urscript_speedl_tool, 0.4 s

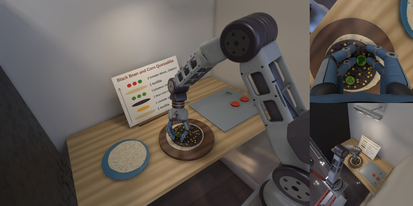R 25 648 629, -10 94 -33, -96 0 28, 24, tips 18 -20 146, 18 19 146, -18 20 147, -18 -20 147. Camera 698, -8 57 82, 99 14 0

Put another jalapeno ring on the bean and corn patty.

speedl(in_tool([0.000, 0.000, 0.000, 0.00, 0.00, 0.00]), a=5)
rq_move(182)
set_thumb([0.000, -0.010, 0.000])
set_index([0.000, 0.010, 0.003])
set_middle([0.000, 0.018, -0.001])
set_ring([0.000, -0.022, 0.002])
